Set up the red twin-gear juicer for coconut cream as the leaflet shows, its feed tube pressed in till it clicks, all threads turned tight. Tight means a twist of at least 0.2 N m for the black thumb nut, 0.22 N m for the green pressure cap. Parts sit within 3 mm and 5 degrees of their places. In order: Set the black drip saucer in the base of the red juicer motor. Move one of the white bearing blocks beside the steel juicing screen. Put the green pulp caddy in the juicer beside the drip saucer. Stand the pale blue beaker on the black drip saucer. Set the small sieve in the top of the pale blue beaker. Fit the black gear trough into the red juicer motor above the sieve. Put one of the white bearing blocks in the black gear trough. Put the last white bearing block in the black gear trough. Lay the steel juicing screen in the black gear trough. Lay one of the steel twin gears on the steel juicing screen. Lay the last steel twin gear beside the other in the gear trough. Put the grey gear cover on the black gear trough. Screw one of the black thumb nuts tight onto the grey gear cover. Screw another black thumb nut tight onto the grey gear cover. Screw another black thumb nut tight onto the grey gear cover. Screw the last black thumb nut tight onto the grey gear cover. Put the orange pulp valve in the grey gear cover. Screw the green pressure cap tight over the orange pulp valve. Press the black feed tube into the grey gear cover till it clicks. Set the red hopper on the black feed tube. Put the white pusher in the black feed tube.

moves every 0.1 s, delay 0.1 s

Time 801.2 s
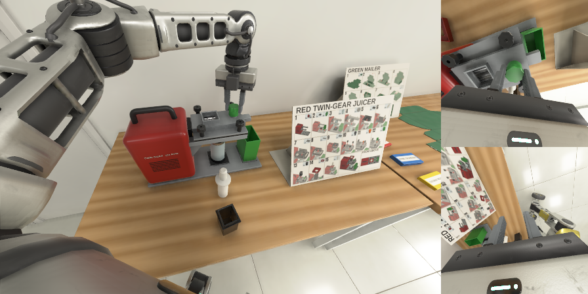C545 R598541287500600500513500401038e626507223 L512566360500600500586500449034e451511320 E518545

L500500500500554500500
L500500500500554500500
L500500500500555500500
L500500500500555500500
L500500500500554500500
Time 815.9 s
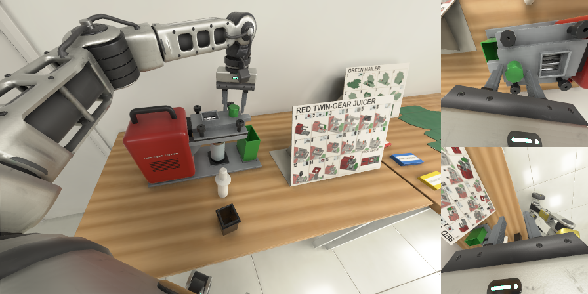C545 R598541287500600500513500401038e626507223 L512565360500600500401500512046e451516321 E518545

L498484485500505500500
L497493471500510500524
L496502456500517500500
L495510446500522500500
L495515443499525500500
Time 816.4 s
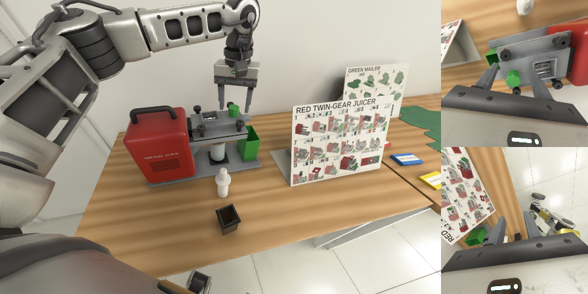C545 R598541287499600500513500401038e626507223 L510561345500600501405500531070e441513320 E518545

L496520443499526500500
L495524444499526500500e490508500
L495528444499525500500e493507500
L495531446499524500500
L496533448499523500500
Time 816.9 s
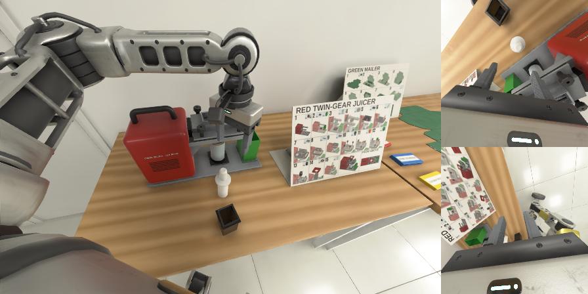C545 R598541287499600500513500401038e626507223 L508574312500600500433500574070e436517320 E518545

L496534449499522500500
L496534453500519500500
L497533460500516500500
L498530471499511500500
L499526485499505500500
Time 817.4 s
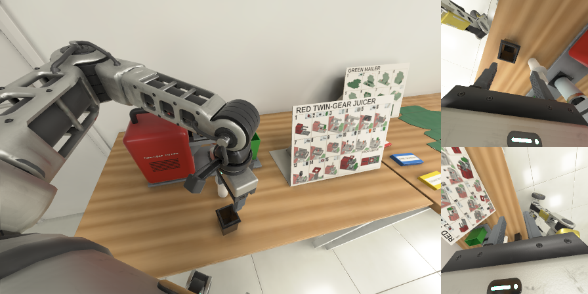C545 R598541287499600500513500401038e625507223 L506591291500600500459500591070e443527322 E518545

L499518495
L500508499500500500500
L500502500
hold
hold
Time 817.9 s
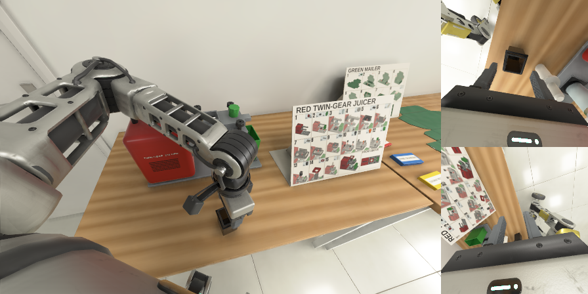C545 R598541287500600500513500401038e626507223 L506597288500600500461500592070e443530322 E518545

hold
L500507501
L500516501
L500522501
L500522500
L500515500
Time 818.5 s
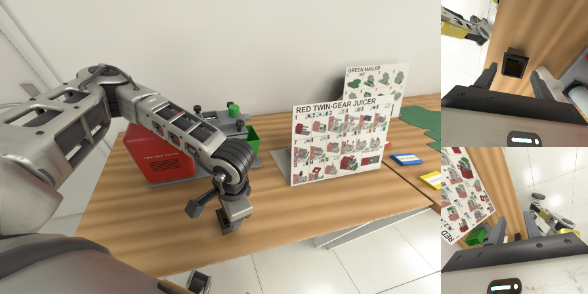C545 R598541287500600500513500401038e626507223 L506604288500600500461500592070e444535322 E518545

L501507500
hold
L500501500
L499500500500500500460
L499500500500500500460
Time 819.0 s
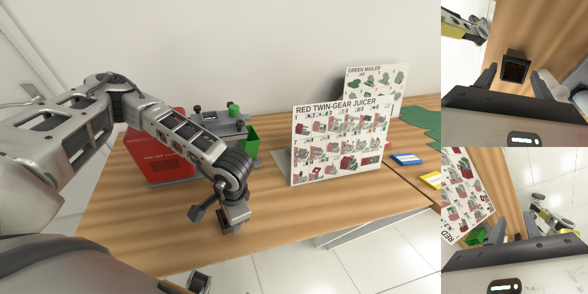C545 R598541287499600500513500401038e625507223 L506607288500600500461500592068e444536322 E518545

L500500500500500500460
L500500500500500500490
L501500500500500500490
L500500500500500500490
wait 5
L500486500
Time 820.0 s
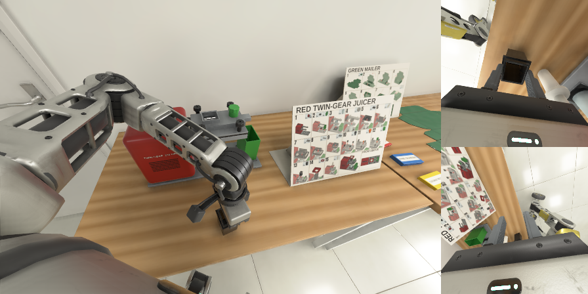C545 R598541287500600500513500401038e625507223 L506607288500600500461500592047e444536322 E518545

L500470501500499500500
Re500500501 L500457503500495500500e495472500
L499450507500489500500e491468499
L497444513500484500500e487466496
L496441518500480500500
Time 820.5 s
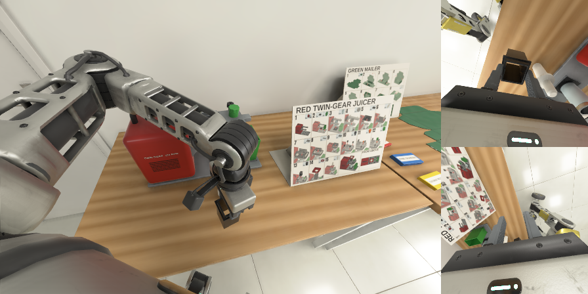C545 R598541287499600500513500401038e626508223 L505587291500600500451500587047e440522321 E518545

L495441524500477500500
L495443528500475501500
L493448535500474501500
L492453541500473500500
L490457546500473500500
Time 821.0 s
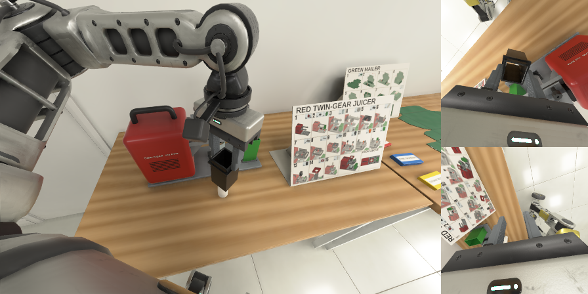C545 R598541287499600500513500401038e625508223 L502557306500600500418500557047e431509317 E518545

L490460549500474500500e492483492
L490464552500474500500
L489470555501474500500
L488481558501475500500e505488497
L487492560501476501500e509489498
